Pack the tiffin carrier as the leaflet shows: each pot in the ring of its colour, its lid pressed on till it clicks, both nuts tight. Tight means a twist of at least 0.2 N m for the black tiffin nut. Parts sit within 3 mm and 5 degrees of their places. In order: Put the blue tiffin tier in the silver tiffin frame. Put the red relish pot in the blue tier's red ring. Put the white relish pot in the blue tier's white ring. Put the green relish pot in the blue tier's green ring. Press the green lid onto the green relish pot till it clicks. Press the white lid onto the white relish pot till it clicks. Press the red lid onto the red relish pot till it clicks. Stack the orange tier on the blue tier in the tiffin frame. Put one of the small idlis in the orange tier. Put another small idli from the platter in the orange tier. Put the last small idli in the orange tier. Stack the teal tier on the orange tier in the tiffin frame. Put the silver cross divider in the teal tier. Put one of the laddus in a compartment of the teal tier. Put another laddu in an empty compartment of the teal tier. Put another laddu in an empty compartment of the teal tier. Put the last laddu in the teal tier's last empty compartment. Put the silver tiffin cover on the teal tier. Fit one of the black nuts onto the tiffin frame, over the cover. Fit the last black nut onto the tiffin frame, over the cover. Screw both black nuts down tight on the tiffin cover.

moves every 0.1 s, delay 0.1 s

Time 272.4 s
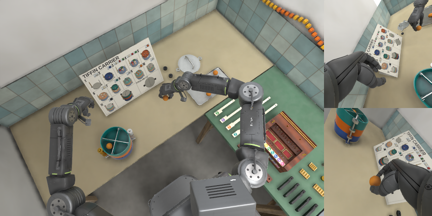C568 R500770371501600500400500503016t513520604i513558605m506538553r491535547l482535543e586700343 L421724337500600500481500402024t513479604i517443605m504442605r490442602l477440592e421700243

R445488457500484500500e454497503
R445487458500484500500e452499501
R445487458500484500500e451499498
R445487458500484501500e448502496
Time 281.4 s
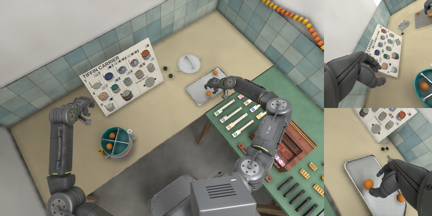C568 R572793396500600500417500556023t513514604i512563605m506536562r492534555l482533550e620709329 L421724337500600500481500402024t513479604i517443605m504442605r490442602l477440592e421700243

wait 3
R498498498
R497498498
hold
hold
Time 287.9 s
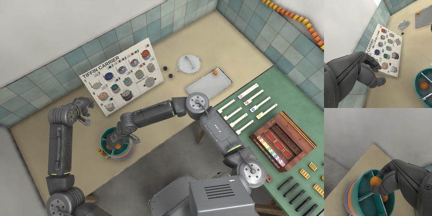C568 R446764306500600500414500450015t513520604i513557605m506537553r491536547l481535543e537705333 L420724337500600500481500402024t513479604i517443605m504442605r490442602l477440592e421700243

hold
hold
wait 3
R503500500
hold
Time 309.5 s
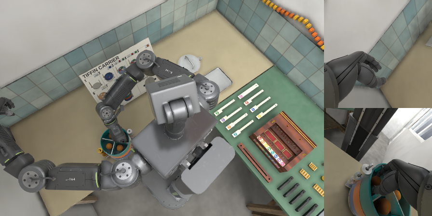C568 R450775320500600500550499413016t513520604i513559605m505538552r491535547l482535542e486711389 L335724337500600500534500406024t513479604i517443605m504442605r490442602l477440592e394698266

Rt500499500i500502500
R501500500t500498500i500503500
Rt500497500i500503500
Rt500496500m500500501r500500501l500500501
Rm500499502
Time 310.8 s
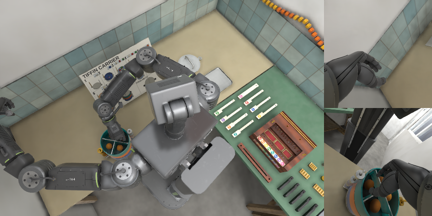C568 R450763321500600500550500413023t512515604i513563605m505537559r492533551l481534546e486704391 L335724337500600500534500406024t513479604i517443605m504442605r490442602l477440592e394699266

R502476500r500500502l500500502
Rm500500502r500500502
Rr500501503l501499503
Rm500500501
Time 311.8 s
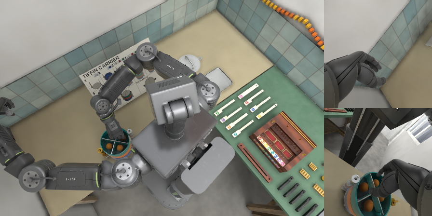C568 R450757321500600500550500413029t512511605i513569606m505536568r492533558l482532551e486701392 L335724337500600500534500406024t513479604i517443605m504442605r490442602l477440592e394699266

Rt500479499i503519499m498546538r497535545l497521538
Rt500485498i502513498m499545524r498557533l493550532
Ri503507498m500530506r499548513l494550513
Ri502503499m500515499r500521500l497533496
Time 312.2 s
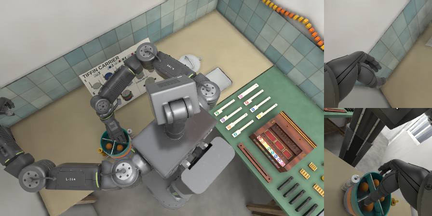C568 R450757321500600500550500413081t512491604i516588604m503582606r489582604l477575592e486701392 L335724337500600500534500406024t513479604i517443605m504442605r490442602l477440592e394699266

Rr500508498l500510495
Rl500506497
R502498501t500502500i500493501m500496500r500499499l500498501
R504495504500502500500t500507501i500486501m500490500r500491500l500493503
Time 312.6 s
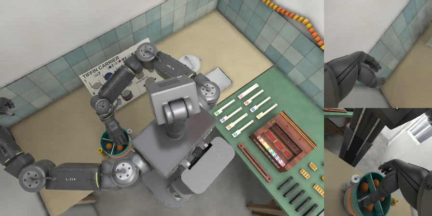C568 R450757321500600500550499413081t512491604i518587604m503588605r489589602l476586587e486701392 L335724337500600500534500406024t513479604i517443605m504442605r490442602l477440592e394699266

R509492511500504500500t500512501i500484501m500487500r500488500
R518495524500508500500t500514500i500486500m500487500r500488500l501494503
R528501536500512500500t500512500i500487500m500488500r500488500l501492502e538497536
R536507547500516500500t500512500i500495500m500488500r500488500l500489502e551496543
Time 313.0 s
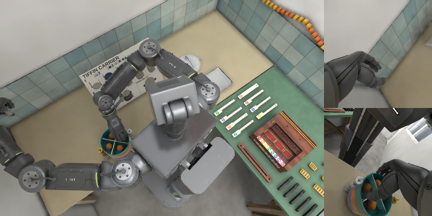C568 R454756327500600500543500410051t512506604i518568605m503572605r489573602l477576591e493700399 L335724337501600500534500406024t513479604i517443605m504442605r490442602l477440592e394699266

R541511554500518500500t500506500i500495500m500493500r500489500l500488501e563499545
R544512556500519500500t500505500i500496500m500495500r500495500l500495500e570500542
R544512557500519500500t500504500m500497500r500497500l500496500e576501537
R544512557500520500500t500504500e578501529
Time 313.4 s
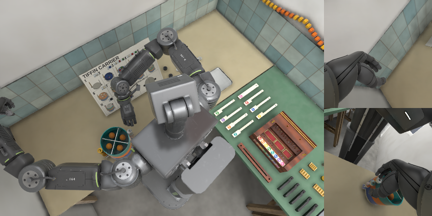C568 R467759345499600499523500403037t512513604i517562605m503563605r489564602l477565592e515699413 L335724337500600500534500406024t513479604i517443605m504442605r490442602l477440592e394698266

R544512558500520499500t501500500m501500500e581503522
R544512558500520499500t501505500i500497500m500498500r500499500e583502515
R545513558501520499500t500502500i500500501m500499500e582503507
R544513558501520499500t500504500i500499500e578501500
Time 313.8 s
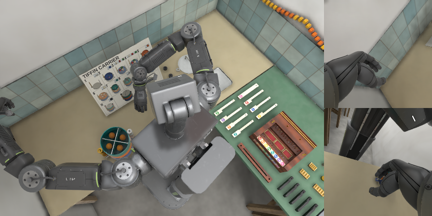C568 R481763364499600499501499400031t513517604i517560605m503561605r489562602l477564592e542700419 L335724337501600500534500406024t513479604i517443605m504442605r490442602l477440592e394698266

R544513558501520499500t499500500i500501500e576500494
R544513558500519499500t500499500e571502488
R544512558500519500500e565501484
R544512559501520500500i500501500
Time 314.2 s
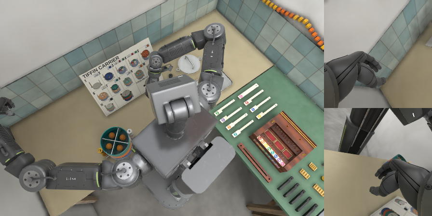C568 R495768383499600499478499402032t513517604i518561605m503561605r489562602l477564592e566700416 L335724337500600500534500406024t513479604i517443605m504442605r490442602l477440592e394698266

R544513559501520499500
R544513559501520499500
R544513559501520499500
R544512558501520499500
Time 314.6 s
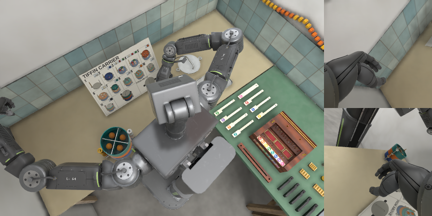C568 R509772402499600499457499410032t513517604i518562605m503561605r489562602l477564592e583701409 L335724337500600500534500406024t513479604i517443605m504442605r490442602l477440592e394699267

R544512558501520499500
R544512558501520500500
R544512559501520500500
R544513559501519500500
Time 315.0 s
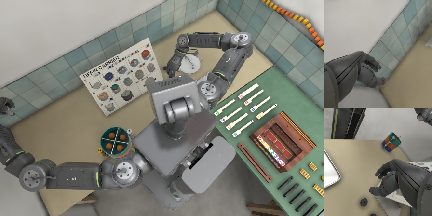C568 R522776421499600499437499422032t513517604i518562605m503561605r489562602l477564592e591701404 L335724337500600500534500406024t513479604i517443605m504442605r490442602l477440592e394699267

R544513559501519499500
R543512558501520499500
R542513557501520499500
R537517550501517500500e485504511
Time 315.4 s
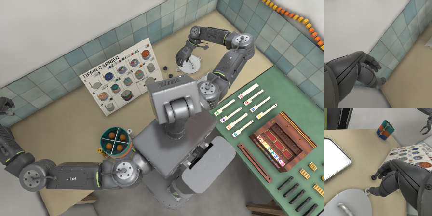C568 R536780440500600499422499438032t513517604i518562605m503561605r489562602l477564592e591702404 L335724338500600500534500406024t513479604i517443605m504442605r490442602l477440592e394699267

R530522541501514500500
R520526528
R511526516501505499500
R504519506
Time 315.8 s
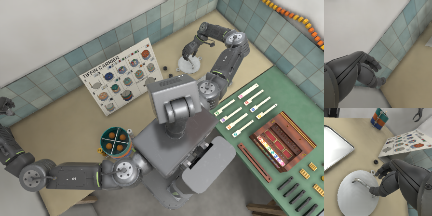C568 R544788451499600499415499448032t513517604i518562605m503561605r489562602l477564592e584704408 L335724338500600500534500406024t513479604i517443605m504442605r490442602l477440592e394698267

hold
hold
R500500499501500500500
hold
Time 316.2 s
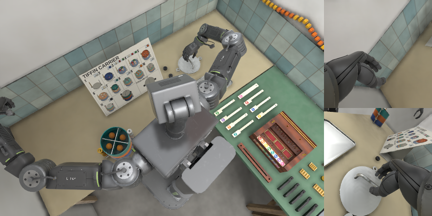C568 R545791451500600500414500448032t513517604i518562605m503561605r489562602l477564592e583706409 L335724337500600500534500406024t513479604i517443605m504442605r490442602l477440592e394698266

hold
R500508500
R500516500501500500500
R499521499
R499521499
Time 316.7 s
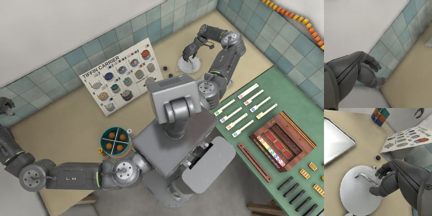C568 R545794452500600500414500449032t513517604i518562605m503561605r489562602l477564592e581708410 L335724337500600500534500406024t513479604i517443605m504442605r490442602l477440592e394698267

R500514499
hold
R501502499
hold
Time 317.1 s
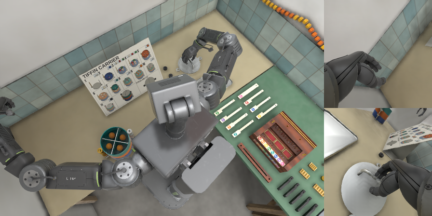C568 R544799452500600500414500448032t513517604i518562605m503561605r489562602l477564592e579710410 L335724338500600500534500406024t513479604i517443605m504442605r490442602l477440592e394698266

hold
R500499499
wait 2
R499499498
hold
R499499498
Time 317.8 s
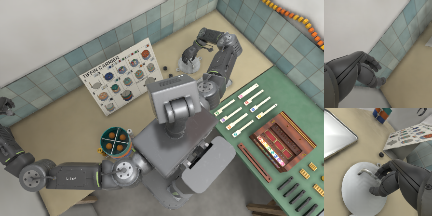C568 R544799451500600500414500448032t513517604i518562605m503561605r489562602l477564592e579710410 L335724338500600500534500406024t513479604i517443605m504442605r490442602l477440592e394698266

hold
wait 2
Rt500505500i500495500m500495500r500495500l500496500
hold
Rt500505500i500495500m500495500r500495500l500496500
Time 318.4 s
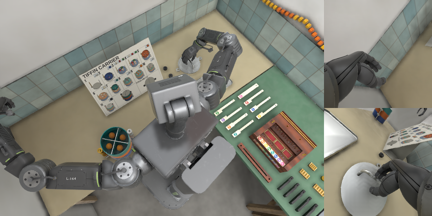C568 R544799451500600500414500448027t513519605i518559605m503559605r489559602l477562592e579709410 L335724338500600500534500406024t513479604i517443605m504442605r490442602l477440592e394698266

Rt500504500i500495500m500495500r500495500l500495500
Rt500504500i500495500m500495500r500495500l500495500
Rt500504500i500494500m500495500r500495500l500495500
Rt500504500i500494500m500495500r500495500l500494500
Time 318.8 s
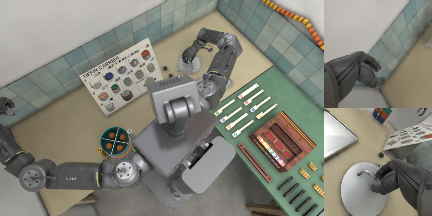C568 R544799451500600500414500448016t513524605i517553606m503553605r489553602l476556592e579709410 L335724338500600500534500406024t513479604i517443605m504442605r490442602l477440592e394698266

Rt500504500i500494500m500495500r500495500l500494500
Rt500505500i500494500m500495500r500495500l501494500
Rt500505500i500494500m500495500r500495500l501494500
Rt500505500i500495500m500495500r500494500l500494500
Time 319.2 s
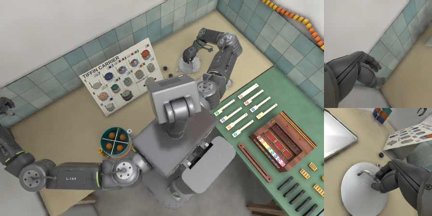C568 R544799451500600500414500448004t513530605i518546606m503546605r489547602l477548592e579709410 L335724338500600500534500406024t513479604i517443605m504442605r490442602l477440592e394698266

Rt500505500m500496500
Rl500500499
Rt500507497i500495498m500499499r500495500l501498499
Rt501515494i499491497m500498498
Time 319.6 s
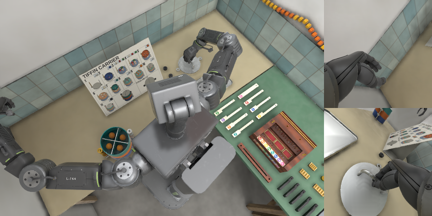C568 R544799451500600501414500448000t513532605i518543606m503542605r489542602l476546592e579710410 L335724338500600500534500406024t513479604i517443605m504442605r490442602l477440592e394698266

Rt502520490i499488495m500496497l501498499
Rt502519491
Rt502519492i497486494m501496499l500499500
Rl500502500
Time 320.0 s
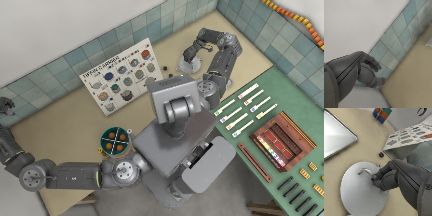C568 R544799451500600500414500448000t514536603i522541605m503539603r489538603l477545592e579710410 L335724338500600500534500406024t513479604i517443605m504442605r490442602l477440592e394698266

Ri496490495l499503500
R500498499t502518492l499504500
Rt502516494l500503500
Ri496491496r501499499l501500499
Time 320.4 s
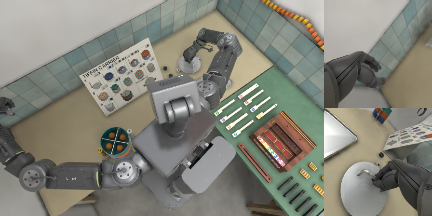C568 R544799451500600500414500448000t513535604i522540605m504538604r489539603l476549592e579710410 L335724338500600500534500406024t513479604i517443605m504442605r490442602l477440592e394698266

Rl502497499
hold
hold
Rl501497499
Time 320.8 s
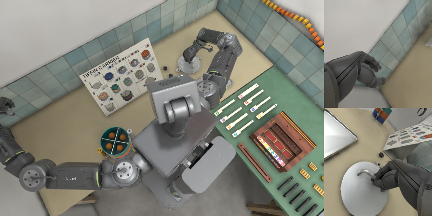C568 R544799451500600500414500448000t514536604i522541605m504538604r490539602l477548591e579709410 L335724338500600500534500406024t513479604i517443605m504442605r490442602l477440592e394698266

Rl502495499
hold
Ri497493497l503495499
Rl503495498
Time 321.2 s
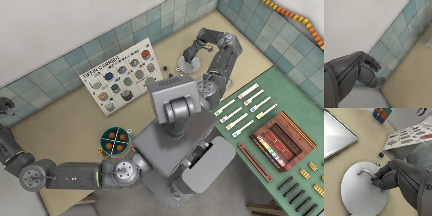C568 R544799451500600500414500448000t514536604i522541605m504538604r490538602l477546591e579709410 L335724338500600500534500406024t513479604i517443605m504442605r490442602l477440592e394698266

Ri496492497l503496498
hold
R500496498 L504500502
R500491498 L510500508
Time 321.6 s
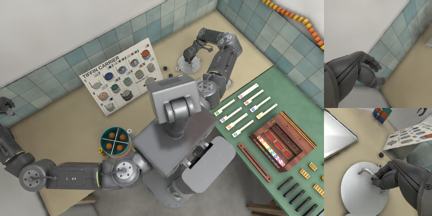C568 R544799451500600500414500448000t514536604i522543606m504538604r490538602l478544590e579709410 L335724338500600500534500406024t513479604i517443605m504442605r490442602l477440592e394698266

R500482499 L519500518
R500469499 L531499530
R500457499 L540499539
R501450499 L546500545
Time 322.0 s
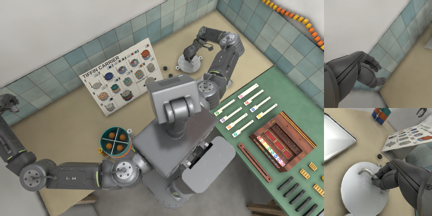C568 R544793451500600501414500449000t514536604i522543606m504538604r490538602l479544590e584705408 L341724345500600500534500406024t513479604i517443605m504442605r490442602l477440592e394699268

R501451499 L544500543
R500458499 L537500535
R500469499 L526500524
hold
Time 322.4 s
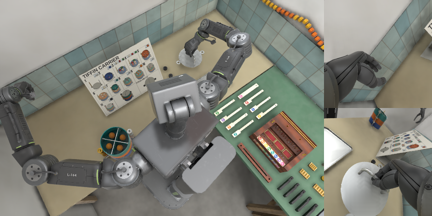C568 R544778451500600501414500448000t514536604i521543606m504538604r490538602l479544590e590701405 L355724358500600500534500406024t513479604i517443605m504442605r490442602l477440592e394700273

R500491498
hold
hold
hold
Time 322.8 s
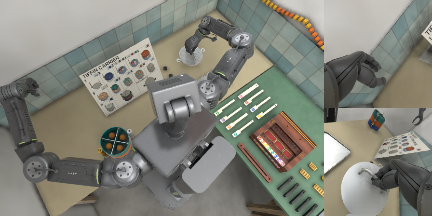C568 R544775451500600501414500448000t514536604i521543606m504538604r490538602l479544590e591701404 L357724361500600500534500406024t513479604i517443605m504442605r490442602l477440592e394701273

hold
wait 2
L498500497
L498500496e500497499
hold
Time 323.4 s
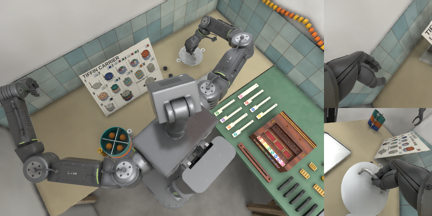C568 R544775451500600500414500448000t514536604i521543606m504538604r490538602l479544590e591701404 L357724360500600500534500406024t513479604i517443605m504442605r490442602l477440592e394700273

hold
hold
hold
B498502500
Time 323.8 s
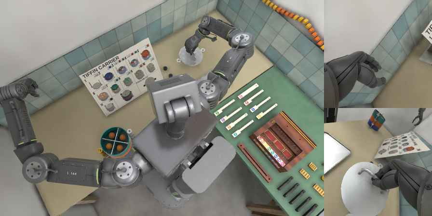C568 R544775451500600500414500448000t514536604i521543606m504538604r490538602l479544590e590701404 L357724360500600500534500406024t513479604i517443605m504442605r490442602l477440592e394700273

B491508500
B481518500
B471527500
B463535500
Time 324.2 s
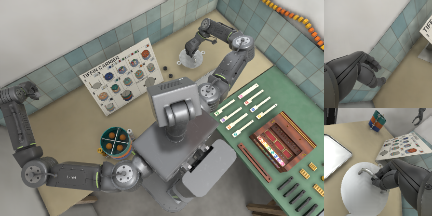C568 R544776442500600500414500448000t514536604i521543606m504538604r490538602l479544590e592701394 L357724351500600499534499406024t513479604i517443605m504442605r490442602l477440592e394700262

B458539500
B458539500
B462535500
B469529499
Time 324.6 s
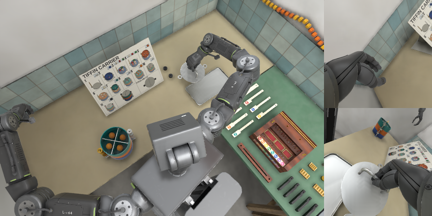C568 R545774416500600501414500448000t514536604i521543606m504538604r490538602l479544590e592701370 L358724325500600500534500406024t513479604i517443605m504442605r490442602l477440592e395700239

B478520499
B490509500
hold
hold
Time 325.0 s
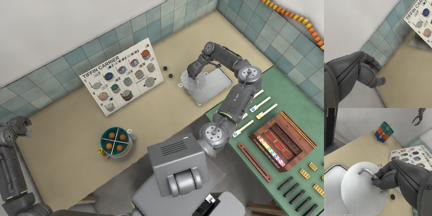C568 R545774409500600501414500449000t514536604i521543606m504538604r490538602l479544590e592701363 L358724318500600500534500406024t513479604i517443605m504442605r490442602l477440592e396700231

hold
hold
hold
hold
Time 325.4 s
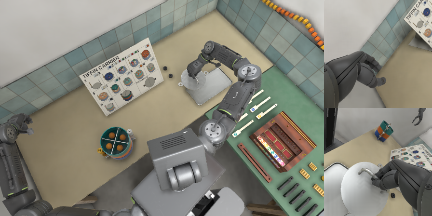C568 R546775410500600500414500449000t514536604i521543606m504538604r490538602l479544590e592701363 L358724319500600500534500406024t513479604i517443605m504442605r490442602l477440592e395700231

hold
hold
R493497493
R486494485
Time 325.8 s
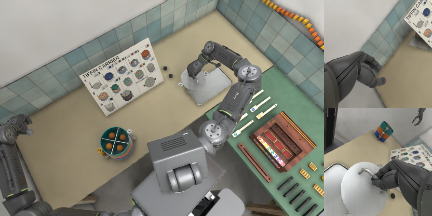C568 R545775409500600500414500449000t514536604i521543606m504538604r490538602l479544590e592701363 L358724319500600500534500406024t513479604i517443605m504442605r490442602l477440592e395700231

R472489473500499500500
R461487463500498500500
R453485456500498500500
R449484453500498500500
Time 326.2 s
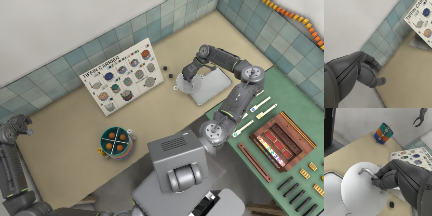C568 R534772399500600501415501447000t514536604i521543606m504538604r490538602l479544590e595700361 L358724319500600500534500406024t513479604i517443605m504442605r490442602l477440592e395700231

R447483452500498500500
R446483451499498500500
R446483450499498500500
R446483450499498500500
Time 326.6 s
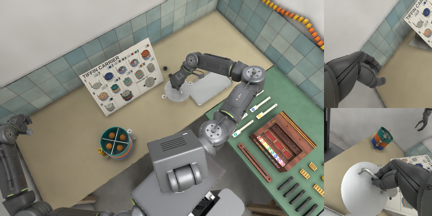C568 R517767384501600500416501445000t514536604i521543606m504538604r490538602l479544590e594700361 L358724319500600500534500406024t513479604i517443605m504442605r490442602l477440592e395700231

R446483450
R447483450499498500500e474499519
R447483450499497501500e468498520
R446483450e461497522
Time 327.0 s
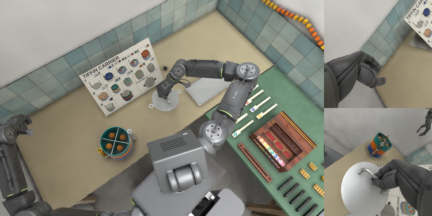C568 R500762368502600500417502444000t514536604i521543606m504538604r490538602l479544590e586700367 L358724319500600500534500406024t513479604i517443605m504442605r490442602l477440592e395700231

R446484451500498500500e456498522
R446484451500498500500e449495523
R447484450500498500500
R447484450499498500500
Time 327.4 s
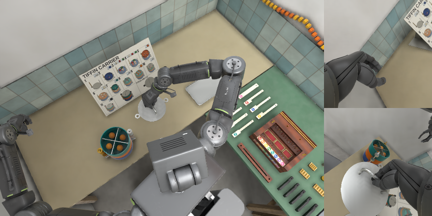C568 R482757353502600500419502442000t514536604i521543606m504538604r490538602l479544590e571698374 L358724319500600500534500406024t513479604i517443605m504442605r490442602l477440592e395700231

R447483450499498500500
R447484450499498500500
R446484450500498501500e429490505 L501499498
R446484450500498501500e426489499
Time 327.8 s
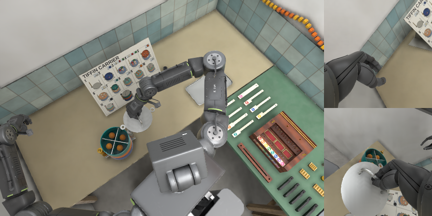C568 R465752337503600500420502440000t514536604i521543606m504538604r490538602l479544590e549696378 L358724319500600500534500406024t513479604i517443605m504442605r490442602l477440592e395700231

R446483450500498501500e427489494
R448485451500498500500e428490488
R452492455499498500500e435495485
R459501462e444500483
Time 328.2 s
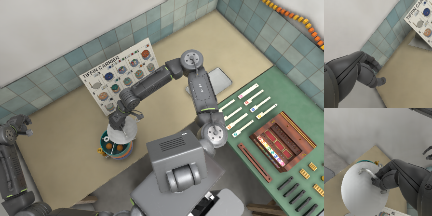C568 R447748322504600500422503438000t514536604i521543606m504538604r490538602l479544590e526692375 L358724318500600500534500406024t513479604i517443605m504442605r490442602l477440592e395700231

R472511474500499501500
R486518486
R495515494
R500509499
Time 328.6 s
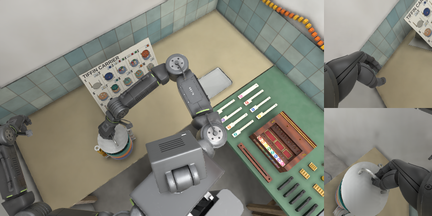C568 R440753315504600500423503437000t514536604i521543606m504538604r490538602l479544590e517694371 L358724318500600500534500406024t513479604i517443605m504442605r490442602l477440592e395700231

hold
hold
hold
R501499499
hold
